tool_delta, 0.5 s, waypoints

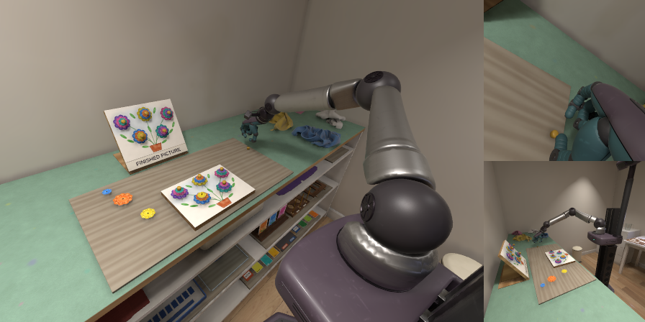R 70 476 889, 0 100 0, -57 0 82, 13, tips 18 27 106, 17 67 108, 6 44 74, -10 40 66, -22 40 59. Base. Camera 542, 5 56 83, 100 -9 0

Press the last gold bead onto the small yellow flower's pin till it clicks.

R481507519500500500501t500500500i500500500m500500499r500500500l501500499 B500500500
